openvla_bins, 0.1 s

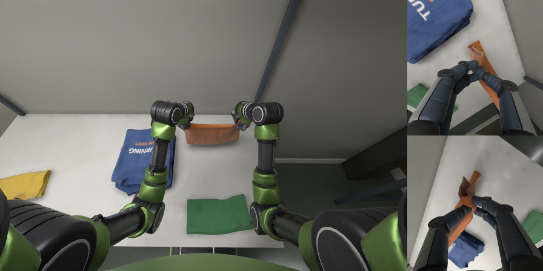R 160 -51 760, 0 33 95, 59 77 -26, 0, tips 0 -13 145, 12 2 146, -12 3 146. L -76 -52 760, 0 33 94, 60 -76 26, 0, tips 0 6 144, 12 -3 147, -12 3 143. Base. Head 0 57. Camera 1663, 0 -54 -84

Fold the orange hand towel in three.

128 137 127 127 127 127 0 128 128 128 128 128 128 128 128 128 128 138 126 127 129 129 0 128 128 128 128 128 128 128 128 128 128 128 128 128 128
